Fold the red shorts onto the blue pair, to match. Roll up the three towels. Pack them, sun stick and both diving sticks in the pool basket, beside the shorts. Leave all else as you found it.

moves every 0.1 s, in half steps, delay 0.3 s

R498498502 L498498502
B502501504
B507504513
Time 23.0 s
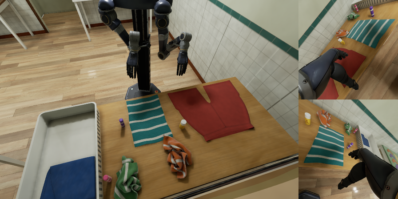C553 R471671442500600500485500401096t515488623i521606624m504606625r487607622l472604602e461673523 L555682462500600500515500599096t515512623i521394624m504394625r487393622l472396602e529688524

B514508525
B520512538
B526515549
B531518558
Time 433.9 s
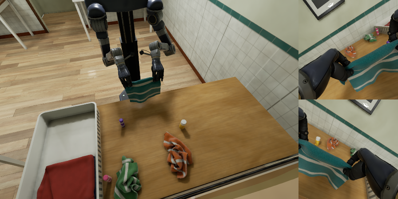C553 R463676414526593472525466409005t517533624i517554625m507551628r487548622l472587610e405688498 L506675426492593464475533591006t517469624i521447626m503448627r487451623l472411609e542679523

hold
R499516496496500499500 L501516496495500497500
R500532490494500499500 L502534489493502497500
R501538485491502498500 L503538487491502498500
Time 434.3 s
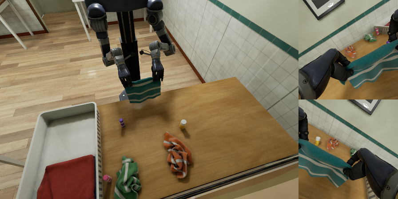C553 R464675414526593472525466409005t517533624i517554625m507552628r487548622l472587610e405688498 L506675426492593464475533591006t517469624i521447626m503448627r487451623l472411609e542679523

R502538483491502498500 L503538485491500498500
R504538479491500498500 L504538483491500498500e485508524
R505538476491500498500 L506538478489500498500e488506519
R507538474491500498500 L509538474489500496500
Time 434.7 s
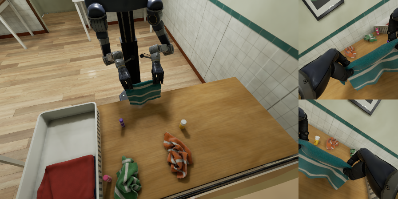C553 R464682411526591468525461411005t517533624i517554625m507552628r487548622l472587610e404688505 L506682423493591459476538589006t517469624i521447626m503448627r487451623l472411609e537682530

R506536470489500498500 L510536471491500498500
R507536468489502496500 L509534467491500498500
R507536466491502496500 L511534465489498498500
R508534463491500498500 L510536463489500498500
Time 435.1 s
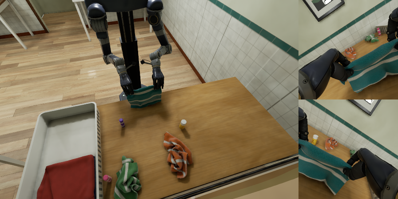C553 R466691405528589463524456414004t517533624i517554625m507552628r487548622l472587610e404688506 L508691417495588453477544587006t517469624i521447626m503447627r487451623l472411609e535683532

R508534461489500498500 L510536463489500496500
R508534463489500496500 L513534464489500496500
R508534463491500496500 L511534465491500498500
R508536463491500498500 L511536465491498498500
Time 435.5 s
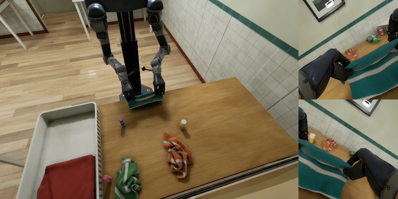C553 R468699397529585457523450417004t517534624i517554626m507552628r487548622l472587610e404688503 L510699409496585448478550584006t517469624i521447626m503447627r487451623l472411609e532684530

R508536461491502498500 L512536463489498498500
R508536461491502496500 L512536461489500498500
R508536459489500496500 L512536463489500498500
R506532462489500498500 L513532464489500498500
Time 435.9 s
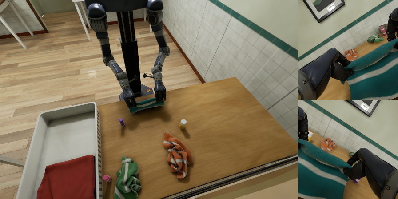C553 R470708388531582451523444420004t518534624i517554626m507552628r487548622l472587610e405688498 L512708400498582443479556580006t517468624i521447626m503447627r487451623l472411609e529684526

R505528466491502498500 L512530469491500498500e481500471
R502516473491502498500 L509520477493498497500e487498476
R503512485 L508512488494498499500
R500508490498500498500e554492505 L507508492
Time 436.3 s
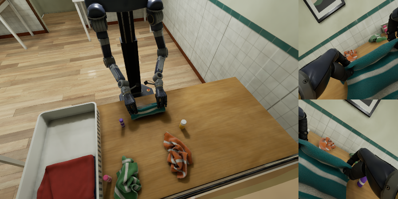C553 R472715379532578446521438424004t518534624i517554626m507552628r487548622l472587610e411687493 L515716391499578437480561577006t517468624i521447626m503447627r487451623l472411609e525684519

R497506488496500499500e565488506 L504506491496498499500
R502514491e566484502 L507506486494498499500
R503518487498502498500e559482491 L508512482494500499500
R504518481496502499500e551480479 L508516480494500499500
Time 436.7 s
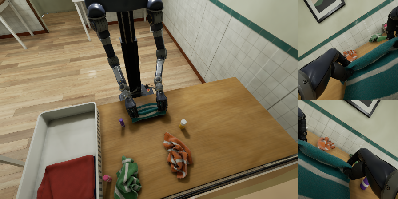C553 R473719375533575443521436427004t518534624i517554626m507552628r487548622l472587610e423685494 L516720388500576435481563575006t518468624i521447626m503447627r487451623l472411609e524684516

R504516479496502499500e541480473 L506514480
R501514485495502497500 L505510485494498499500
R499512494493500497500 L503508493
R498508500 L500508500496500499500
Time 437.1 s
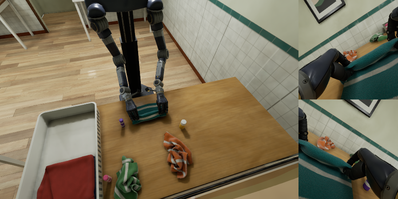C553 R475723371533574442521434428004t518534624i517555626m507552628r487548622l472587610e433681491 L517724384500574433481566573006t518468624i521447626m503447627r487451623l472411609e528681509

R495506505496502499500 L499508506496500499500
R493506508 L498504511496500499500
hold
hold
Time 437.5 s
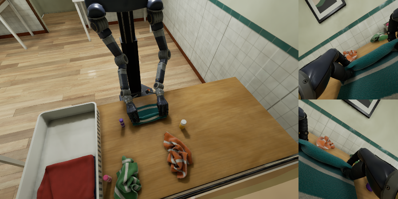C553 R475726370534571439520431430004t518534624i517555626m507552628r487548622l472587610e436680489 L517726382501572430481568570006t518468624i521447626m503447627r487451623l472411609e530679506

R498500502
hold
hold
Re485506495 L500498502
Re472510496
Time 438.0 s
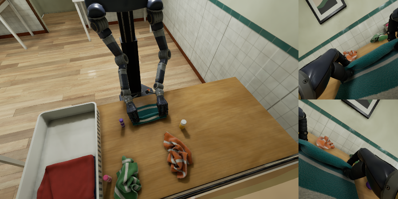C553 R475727371534571438519430431004t518534624i517555626m507552628r487548622l472587610e437680489 L517727383501571430481569570006t518468624i521447626m503447627r487451623l472411609e530679507

Re474510495
Re478508494
Re478506493
Re478506493
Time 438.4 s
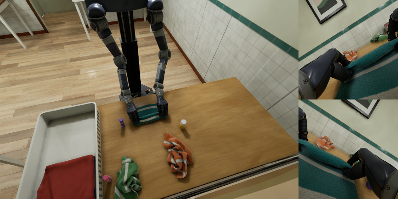C553 R475727371534571438519431431004t518534624i517555626m507552628r487548622l472587610e432681489 L517727383501571430481569570006t518468624i521447626m503447627r487451623l472411609e530679507

hold
Re482504492
hold
R498502502506500501500t500525490i502484493m498488494r500502500l501501500e482502492 L501500504506500501500t501473490i498519492m501509495r500499500l500501500
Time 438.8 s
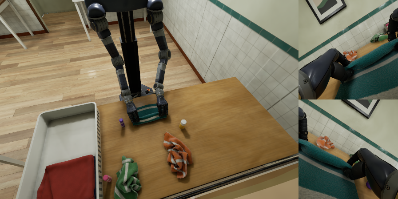C553 R475727371534571438519431431004t518534624i517555626m507552628r487548622l472587610e427683489 L517727383501571430481569570006t518468624i521447626m503447627r487451623l472411609e530679507

R502502502519498504500t499508497i503498498m498501497r499510501l501497500 L501502504519498504500t499489496i500500499m501495498r499491501l500503501
R500502502526498505500t498489500i503515500m499520500r498525502l501493500 L501500506524498505500t498508500i500483499m501484499r499475501l501509500
R499498504522500506500t497482501i502522501m500525500r499524501l500493500 L499496506520500506500t497515501i499479499m501475500r499477499l501510500
R499496504517502504500t496481501i502519499m500521498r501517499 L497492505515500505500t497517501i499482498m501481498r500483499l501505499
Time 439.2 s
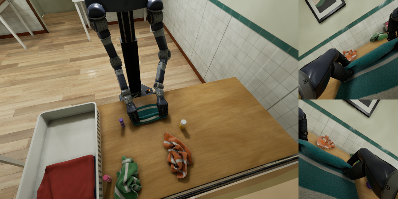C553 R475727371534576444521436426006t518534624i517556626m504553628r487551622l472587610e422684487 L518727383501576435480564574008t518468624i522445627m503445627r487449623l472412610e528680508

R501494504515500505500t498489500i502511499m500509497l501499499 L497492503515500503500i500489499m500490499r501496499l500500499
R501496504518500506500t499494500i501502499m500501498r501504499 L498494502517500504500t500505500i500497499m500499499r501496499e531486483
R499498504522500506500 L497496505522502507500r501497499
R499496506526500507500 L495498507526502509500t501500500i500501500
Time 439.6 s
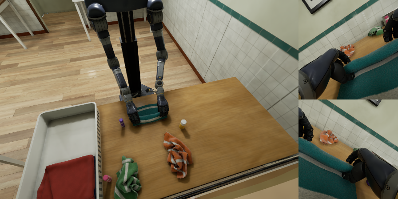C553 R475727372530584456523448417045t515518624i521578625m504578626r487575622l472580610e417684484 L517727384498584446477552582046t515483624i521423625m504422625r486425622l473421609e526681509

R497494507528500508500 L498498509530500508500t500499500
R499494506526500507500 L498500509530500508500
R500496508519498504500t501501500 L496498509524500507500t500499500
R498496509511500504500t501502500 L496496509517500504500
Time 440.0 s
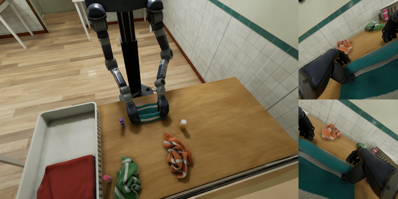C553 R475727374525593473525467409048t514515624i521577625m504577625r487577622l473580609e415683479 L517727386493592463475535590047t515485624i521423625m504423625r487422621l472420609e537675503

R496496511507500503500 L496496511511500504500
R496496511506500501500t500501500 L496498511507500503500
R496498509507500503500 L496498511504500501500
R498498509507500503500 L496498509504500501500
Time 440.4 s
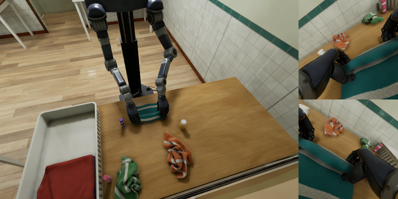C553 R474727376523596483526477406046t515516624i521577625m504577625r487577622l473580609e415682476 L516727388489596476474520594046t515484624i521423625m504423625r487422621l472420609e541670499

R498498509504500501500 L496498509504500501500
R498498509504500499500 L498496509504500501500
R498500509 L499490506
R497496505 L498480502
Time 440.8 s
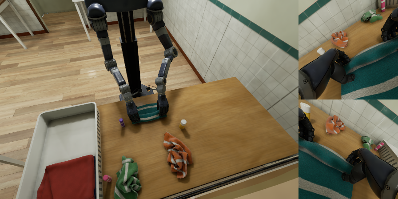C553 R474727377521597487526482405046t515516624i521577625m504577625r487577622l473580609e415682476 L515727390488597479474517595046t515484624i521423625m504423625r487422621l472420609e542670499

R498488502 L498474502
R498480502 L500470502
R498476502 L500462502
R498478502500500502500 L498462502
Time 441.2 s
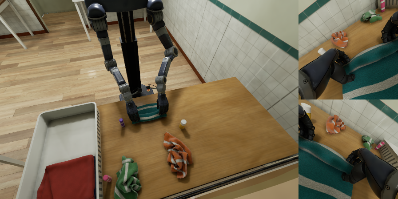C553 R474726378522597489526483405046t515516624i521577625m504577625r487577622l473580609e415682477 L515723390488597481474516595046t515484624i521423625m504423625r487422621l472420609e543670499

L498478502
R500496502
hold
hold
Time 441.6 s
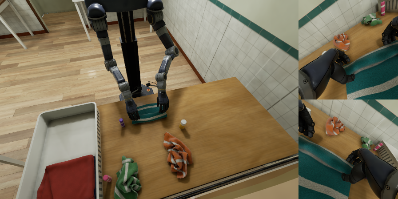C553 R473722378521597489526483405046t515516624i521577625m504577625r487577622l473580609e415682476 L515717391488597481474516595046t515484624i521423625m504423625r487422621l472420609e544669499

hold
R495490513502502500500t500502500i500498500m500498500r500497500l500497500 L496498511502502500500t500497500i500502500m500502500r500502500l500503500
R489482525504502501500t500505500i500496500m500495500r500494500l500494500 L492500520504502501500t500495500i500504500m500505500r500505500l500506500
R488484529506502501500i500496500 L491500523504502501500t500495500i500504500m500505500
R488488527506502501500t500504500i500496500m500495500r500496500l500496500 L493502522506504501500t500496500i500504500m500505500r500505500l500504500
R489492527507504503500t500504500i500496500 L493504522507504503500t500498500i500501500m500501500e509496504
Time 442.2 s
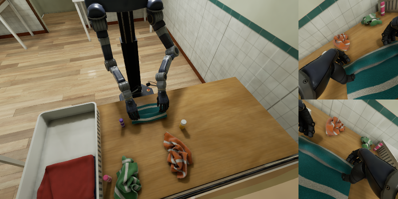C553 R473721380521597490526485405044t515517624i521576625m504576625r487576622l473578609e414682478 L515717392487598482474515596044t515483624i521424625m504424625r487423621l472422609e544669500

R491494524507504503500t500506499m500499500 L494504522507502503500t500490498i500505499m500502499
R491498524506502501500t500502500m500499500l500499500 L493504522506502501500t500498500i500501500m500501500
R491500526506502501500t500505499i500498500m500498500 L493506522504502501500t500492499i500504500m500503500
R493502524506500501500t500498500i500501500m499500500 L493510524504502501500t500501500i500499500m500500501
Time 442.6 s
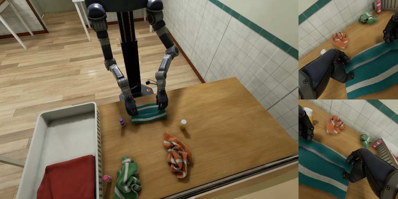C553 R470718386519598494523490403033t515523624i521571625m504570625r487571622l473573609e413684481 L513718397486598487476510597034t515478624i521428625m504429625r487429621l472427609e546669502

R495508524506500501500i500500501 L493512522506502501500t500503500i500500501
R494514522507500503500t500497501i500501500m500501500 L496514521506500501500t500505501m500499500
R494520520 L496518521507500503500
R494526522504500501500 L494522522
